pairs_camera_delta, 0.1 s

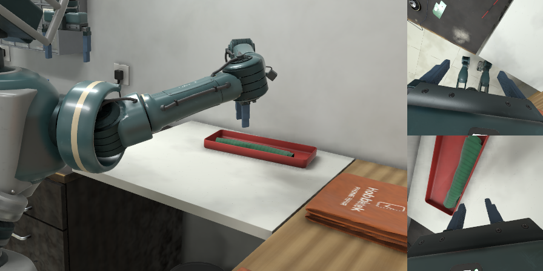R 113 -48 1389, 5 88 47, 23 45 -86, 45. L -384 -225 1345, -5 95 30, 96 13 -25, 110. Base. Camera 509, 5 -95 -30

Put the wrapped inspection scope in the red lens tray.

R: position x=-14 y=-6 z=-31 rotation rx=-0.4 ry=-0.1 rz=+0.1 | L: position x=+0 y=+0 z=+0 | base forward=+0 left=+0 turn_left=+0.0
